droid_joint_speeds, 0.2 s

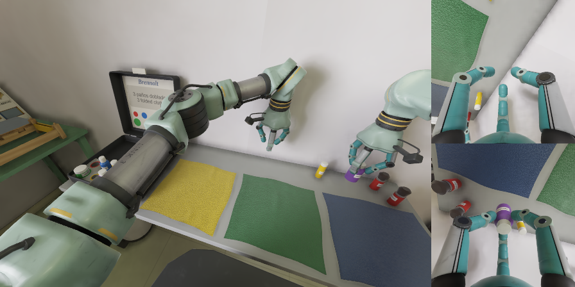R joints 100 33 -90 67 137 -121 -4, 607 -262 113, 0 0 -100, 17 99 0, 30, tips 0 -22 146, 21 12 146, -20 11 146. L joints 99 4 -84 55 -132 117 74, 632 11 123, 14 0 -99, 47 88 7, 34, tips 0 24 146, 22 -13 147, -21 -12 146. Torso joints 245. Base. Head 20 36. Camera 110 29 476, 76 28 -59, 34 -94 0

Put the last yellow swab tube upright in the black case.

[0.28, 0.24, -0.18, 0.84, 0.28, 0.04, 0.66, 0.89, 0.000, 0.000, 0.000, 0.000, 0.000, 0.000, 0.000, 0.000, 0.000, 0.00, 0.00, 0.00, -0.01, 0.00, 0.00, 0.00, 0.76, 0.000, 0.000, 0.000, 0.000, 0.000, 0.000, 0.000, 0.000, 0.000, 0.000, 0.000, 0.000, 0.00, 0.00, 0.00]
